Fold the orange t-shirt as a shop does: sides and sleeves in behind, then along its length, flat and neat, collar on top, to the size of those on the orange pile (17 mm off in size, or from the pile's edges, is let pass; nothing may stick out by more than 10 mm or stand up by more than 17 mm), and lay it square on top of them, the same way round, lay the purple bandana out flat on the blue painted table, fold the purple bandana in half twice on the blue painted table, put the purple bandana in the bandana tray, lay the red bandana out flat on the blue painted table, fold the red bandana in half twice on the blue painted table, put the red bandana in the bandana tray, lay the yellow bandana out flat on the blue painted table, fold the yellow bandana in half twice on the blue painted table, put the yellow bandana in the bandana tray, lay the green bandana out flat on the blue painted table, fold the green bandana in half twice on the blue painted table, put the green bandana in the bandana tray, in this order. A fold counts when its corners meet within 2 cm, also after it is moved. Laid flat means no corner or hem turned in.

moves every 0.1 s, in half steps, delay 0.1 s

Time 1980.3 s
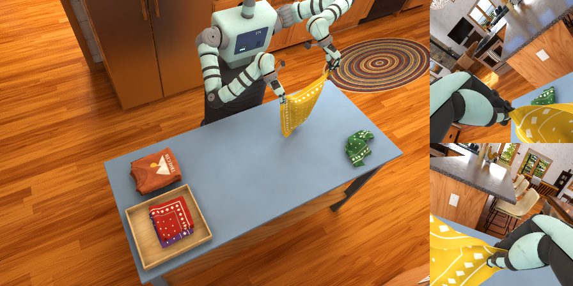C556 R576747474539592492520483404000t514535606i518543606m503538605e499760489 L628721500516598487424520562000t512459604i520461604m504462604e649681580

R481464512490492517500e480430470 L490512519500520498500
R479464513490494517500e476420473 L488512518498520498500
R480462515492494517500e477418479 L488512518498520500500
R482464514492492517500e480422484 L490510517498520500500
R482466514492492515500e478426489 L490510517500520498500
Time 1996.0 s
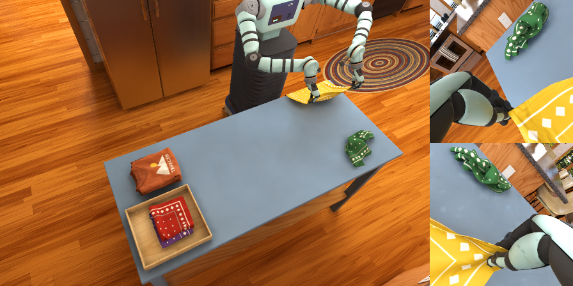C556 R632793517499600502538502408000t514535606i518543606m503538605e550757557 L695791543499600502449498586000t512458603i520461604m504461605e706725632

R504522487502500500500 L506526487502500502500
R503520490504500500500 L505520489502500502500
R501514494 L503514492
R500506496 L501506496
L500500500500500500500
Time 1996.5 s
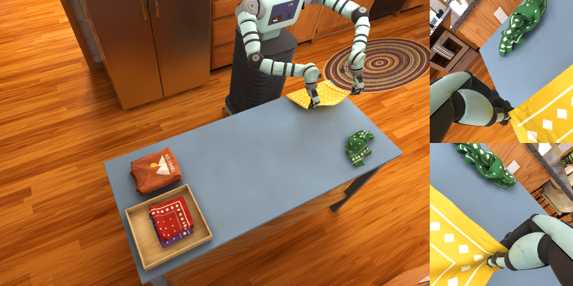C556 R633799514499600505538505408000t514535606i518543606m503538605e554758558 L697797539497600504449495586000t512458603i520461604m504461605e702730628

hold
hold
hold
B501500500
B508500500
R500498500 L498498500 B521500500
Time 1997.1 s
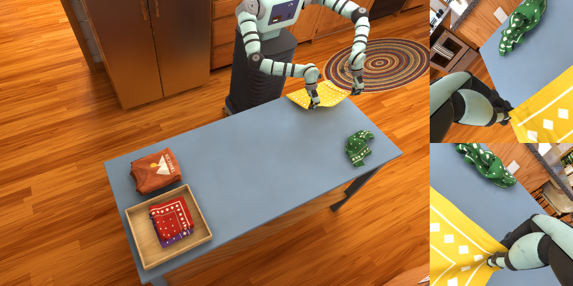C556 R633799513499600505538505408000t514535606i518543606m503538605e554758558 L697797539497600504449495586000t512458603i520461604m504461605e702731627

B534500500
R505506491502500502500 B543500500
B544500500
B538500500
B526500501
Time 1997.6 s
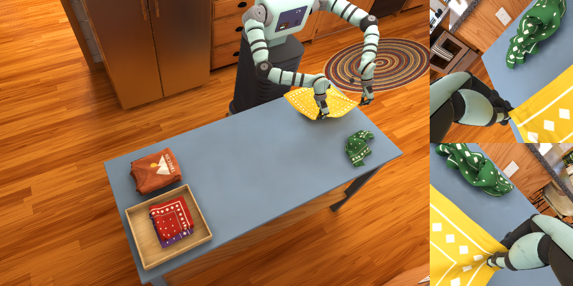C556 R643801494498600506538506408000t514535606i518543606m503538605e563758542 L707799519497600505449494586000t512458603i520461604m504461605e710731611

B512500501
hold
hold
hold
hold
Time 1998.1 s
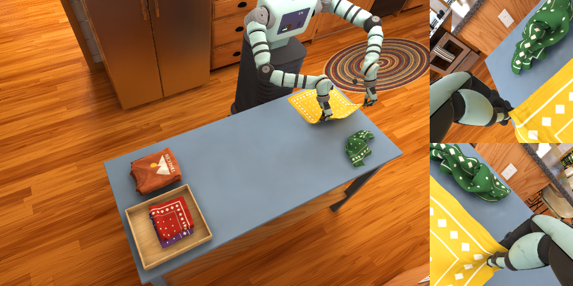C556 R644799492499600504538505408000t514535606i518543606m503538605e565758535 L708797517498600504449496586000t512458603i520461604m504461605e714730605

hold
hold
hold
hold
hold
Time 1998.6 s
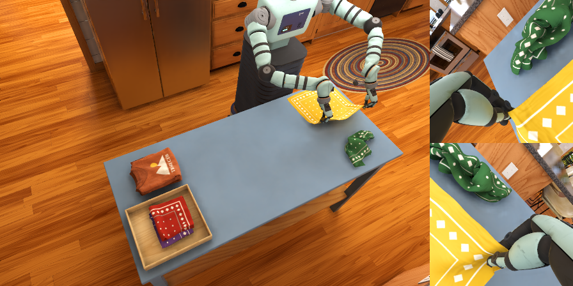C556 R645800491498600505538505408000t514535606i518543606m503538605e566758535 L709798516497600504449495586000t512458603i520461604m504461605e713731605

hold
hold
hold
hold
hold
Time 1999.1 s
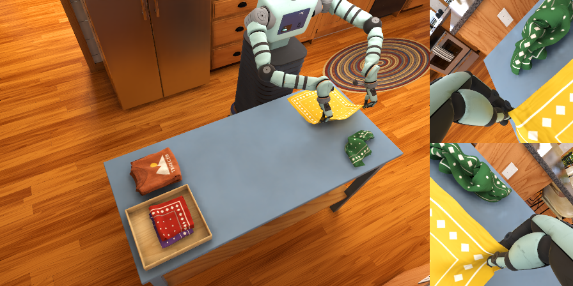C556 R645800491498600505538505408000t514535606i518543606m503538605e566758536 L709798516497600504449495586000t512458603i520461604m504461605e713731605

R498498500 L500500502
R501504496502502502500 L502504498502500502500
R503510492504502501500 L503512494
R504514487504502501500 L503518492504500501500
R504518485506502503500 L503520492504498501500
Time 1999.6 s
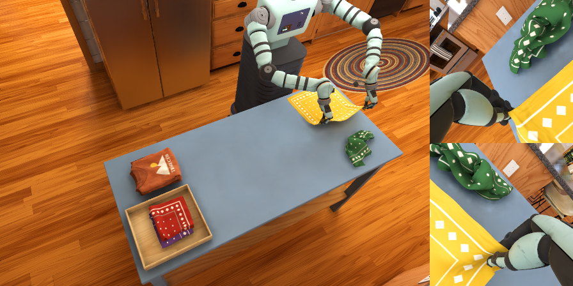C556 R645802489498600507537508407000t514535606i518543606m503538605e567758536 L709800515496600506449493586000t512458603i520461604m504461605e712732604

R504520485506504503500 L505522491504498501500
R504518487506504501500 L505522491504500501500
R505516489504502501500 L503520492504500503500
R503516490504502503500 L503520494504498501500
R501518492504502503500 L503520496502498502500
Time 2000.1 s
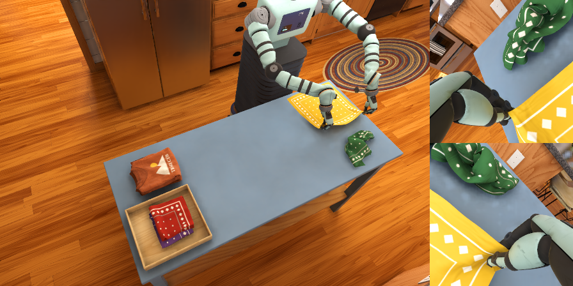C556 R647808485495599513534514407000t514535606i518543606m503538605e575757537 L711807512493599511449487585000t512458603i520461604m504461605e706738599

R501518494504504501500 L501520496502498502500
R501518494504504501500 L500520498504498501500
R500516496504502501500 L502518498
R500514496504502501500 L502516500502500502500
R500508498 L500512502
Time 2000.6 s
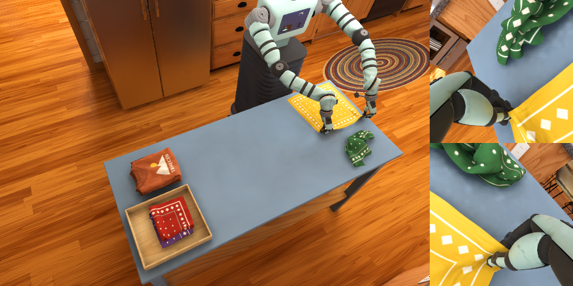C556 R648814483493598519532520407000t514535606i518543606m503538605e582756540 L712814510492599514448484584000t512458603i520461604m504461605e700743595

R498504500 L498506502
hold
hold
R497496504500502500500
hold
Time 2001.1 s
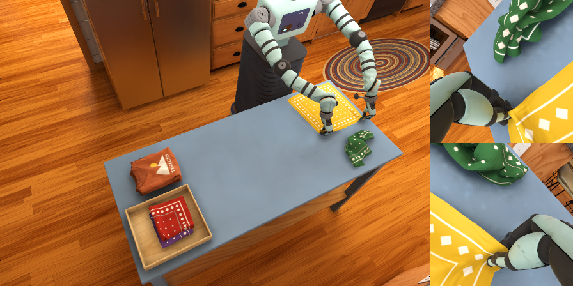C556 R648815482493598519531520407000t514535606i518543606m503538605e585755541 L712815510491599514448483584000t512458603i520461604m504461605e697745594

hold
R497496504m501495497 L497496506t503486494
R495494507502498500500t500514494i499491496m501499498 L495496509502498500500t502493497i497506497m500501499
R495494507t499501498i499501499m500508500 L497496508t501506500i498496500m500493500
R495496507t499501499i499499499m500504500 L497496508t501506501i498497501m500497501
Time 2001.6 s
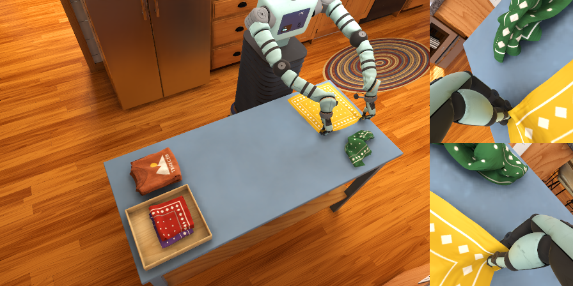C556 R648815482493598520531521407000t514536605i519543606m504539605e585755541 L712815510491598515447482583000t511458603i519461605m503460605e697745594

R495496505t498494499i499506500m500509501 L499496506t502513502i500491501m500492501
R496494502t499487499i499511499m500514501 L500494504t503521502i499487500m500489501
R496494500t500483499i499515499m500516500 L500494502t504524502i499478500m500484502
R496494499t500497500i500502500m500502500 L502494502t504521503i500487501m500496501
R496494497t500498500i500501500m500501500 L502496500t501510501i499489500m500496501
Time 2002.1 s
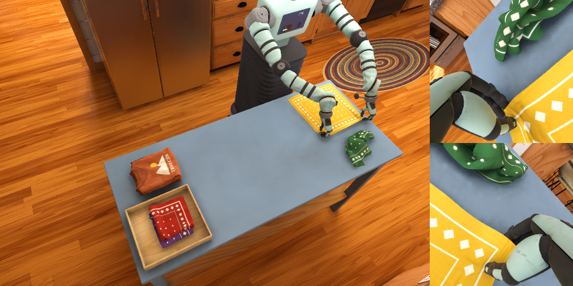C556 R647815482493598520531521407020t513523604i517556605m504556605e584755540 L712815510491598515447482583016t513475604i517446605m503447605e698745594

R496496499t500496500i500504500m500504500 L502496500t499504500i499489499m500493500
R498496498i500507500m500507500 L502494502t499503500i500494500m500490500
R498494496t500498500i500502500m500502500 L504494501t499500500i500500501m500493500
R496492497t500495500i500504500m500504500 L504494500t499503500i501500501m500492500
R496494497i500503500 L502494500m501493500
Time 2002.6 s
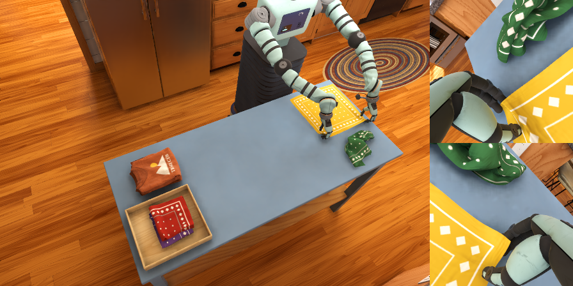C556 R647815480493598520531522407027t512520604i517559605m504559605e586753541 L714815509491598515447482583030t513481604i517436605m503441605e695746593

R496494497m500504500 L502494500
R496494497 L502494500
Lt500501500
Li500501500
Lm499500500
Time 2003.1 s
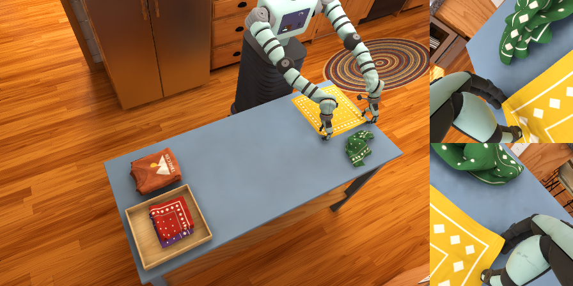C556 R647814478493598521531522407033t512516604i518562605m504562605e589751542 L715815508491598515447482583036t513484604i518436605m504434605e688747590

Lm499501500
Li500501500
Lm500502500
Lm500502500
R495494507
hold
Lm500501500
hold
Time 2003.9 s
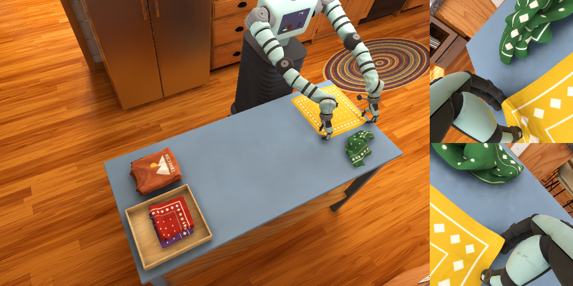C556 R647814478493598520531521407034t512516604i518562605m504563605e588752541 L715815508491598515447482583034t513484604i518437605m503437605e688747590

hold
R494494503 L499496508
R492494499 L503494510
R487496496 L507494511
R485496494 L509494511
R483494492 L510494513
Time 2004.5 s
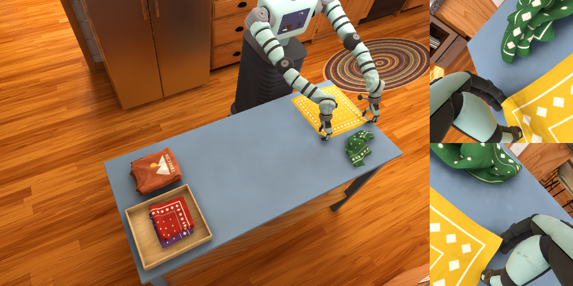C556 R646814477493598520531521407034t512516604i518562605m504563605e588751541 L717815508491598515447482583034t512484604i518437605m503437605e688747589

R481494492498500500500 L512492513498502500500
R483494494 L512492513
R486494498498502498500 L510490513
R486490500498500498500 L508486513
R484484502498498498500 L504482514498502500500
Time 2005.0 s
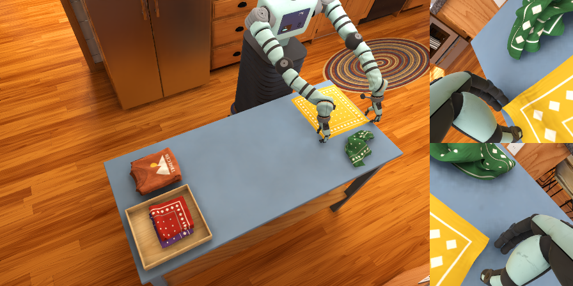C556 R642814474494598519531520407034t512516604i518562605m504563605e586751540 L720814509491599514448483584034t512484604i518437605m503437605e691746591

R484476504496498499500 L504478514496502499500
R487470506494498499500 L502474516496502499500
R489470507494496497500 L500470516496504499500
R491472509494496497500 L498470514494504497500e533476520
R492472513494494497500 L492472515494506497500e531476520
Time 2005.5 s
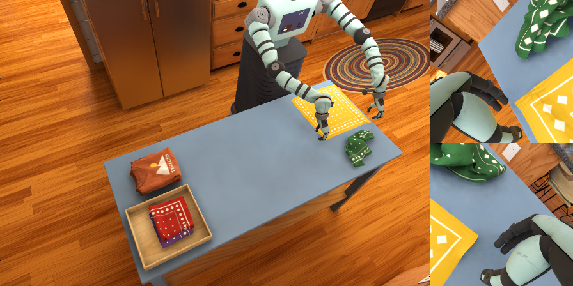C556 R639808474495599515533515407034t512516604i518562605m504563605e575754536 L722809512493599512449486585034t512484604i518437605m503437605e704742598

R492474519491490495500 L488474518494510497500
R489474526491486495500 L483474522492512497500
R487474528491484495500e453504492 L479472525492512497500
R488476532489484495500 L477474527492512497500
R490480530491484495500 L479476525492512497500
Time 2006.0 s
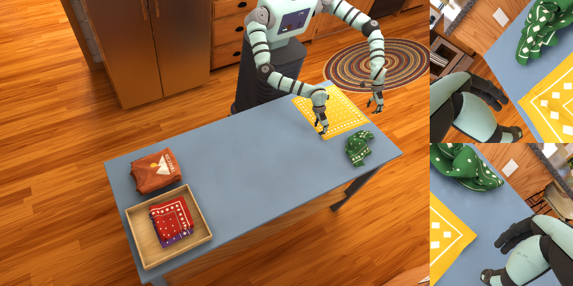C556 R637802479498600506543506410034t512516604i518562605m504563605e562757534 L719802516497600505457495590034t512484604i518437605m503437605e714735607

R491484523494488497500 L482482520494510497500
R494490515496492499500 L488488514496506499500
R497494508
hold
hold
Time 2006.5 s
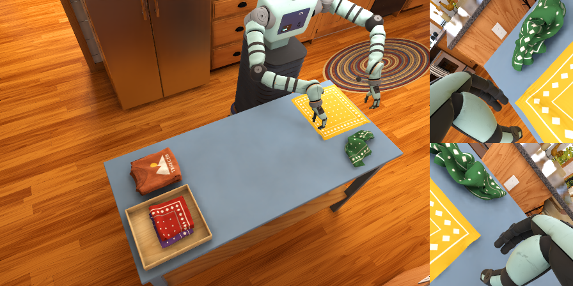C556 R635799483500600499552500415034t512516604i518562605m504563605e555758534 L715799520500600499464501593034t512484604i518437605m503437605e719733613

hold
hold
hold
R500496500
R502498498
hold
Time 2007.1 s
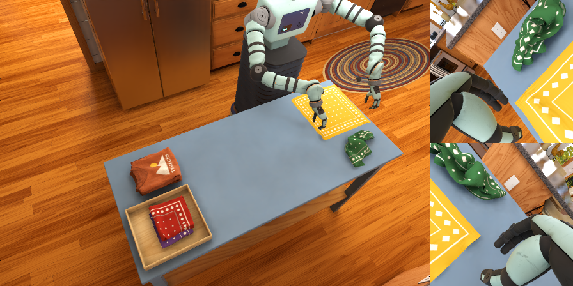C556 R636799483500600500552500415034t512516604i518562605m504563605e555758534 L715799520499600500464500593034t512484604i518437605m503437605e719733613

hold
hold
R497496510498500498500t500497500i500503500m500503500 L493496509498502500500t500503500i500497500m500497500
R496496519496498497500 L490496515496502499500
R496498529493498495500i500503500 L487498524494502497500
R493500539491498493500 L480500533489504495500
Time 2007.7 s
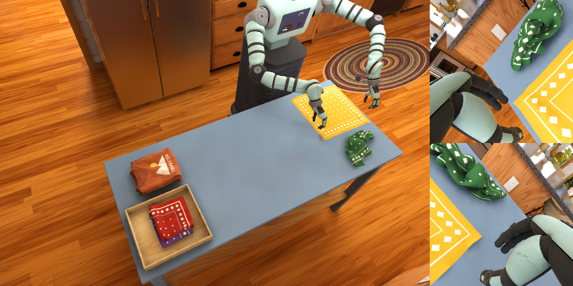C556 R636799485501600498552498415037t512514604i518564605m504564605e554759534 L714799521500600498465502593037t512486604i518436605m503436605e720733614

R492500549489496491500 L475500541485504496500
R491500558487494490500 L470500550483504496500
R490500566484494488500 L466500555483506494500e522512548
R491502570484494488500 L465502559481506494500e521518552
R489504572482494488500 L461504561479506495500e517528554
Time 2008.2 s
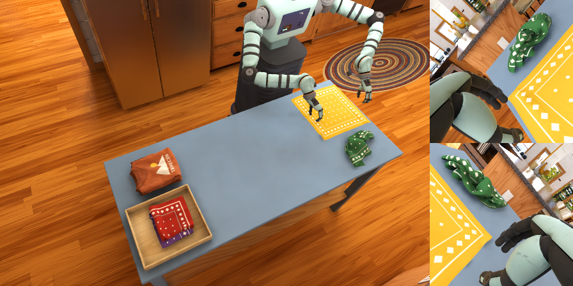C556 R634799498511598486555483418039t512513604i518565605m504565605e543766539 L707799532504599484469516594039t512487604i518435605m503435605e727735626

R489506576482494488500 L461504561479508495500e513532555
R489506576482492488500 L462506563479508493500e511532553
R489506574484492488500 L462506563481506492500
R489504570484494488500e474532535 L463506559481506494500
R490504564487496490500e478526535 L466506553483506496500
